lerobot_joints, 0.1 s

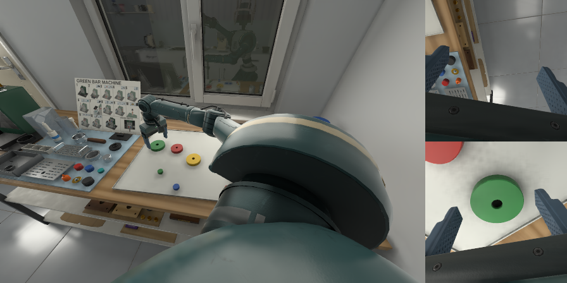R joints 63 44 -54 59 63 -86 14, 591 -411 58, 13 -2 -99, 11 99 -1, 91. L joints 121 13 -99 73 -60 97 -121, 480 31 352, 0 0 -100, 0 100 0, 110. Torso joints 319. Base. Head -60 40. Camera 72 -74 517, 38 -66 -64, -87 -50 0
{"right_j1.pos": 62.7, "right_j2.pos": 43.7, "right_j3.pos": -54.2, "right_j4.pos": 58.5, "right_j5.pos": 63.0, "right_j6.pos": -85.8, "right_j7.pos": 14.1, "right_grip.pos": 83, "left_j1.pos": 121.3, "left_j2.pos": 12.6, "left_j3.pos": -99.1, "left_j4.pos": 72.6, "left_j5.pos": -60.4, "left_j6.pos": 97.4, "left_j7.pos": -120.6, "left_grip.pos": 100, "t1.pos": 319.4, "forward.pos": 0.0, "left.pos": 0.0, "turn_left.pos": 0.0, "pan.pos": -59.9, "tilt.pos": 40.1}

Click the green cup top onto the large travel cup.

{"right_j1.pos": 62.6, "right_j2.pos": 43.5, "right_j3.pos": -54.3, "right_j4.pos": 58.1, "right_j5.pos": 62.9, "right_j6.pos": -85.3, "right_j7.pos": 14.0, "right_grip.pos": 83, "left_j1.pos": 121.3, "left_j2.pos": 12.6, "left_j3.pos": -99.1, "left_j4.pos": 72.5, "left_j5.pos": -60.3, "left_j6.pos": 97.4, "left_j7.pos": -120.6, "left_grip.pos": 100, "t1.pos": 319.4, "forward.pos": 0.0, "left.pos": 0.1, "turn_left.pos": 0.0, "pan.pos": -59.9, "tilt.pos": 40.0}
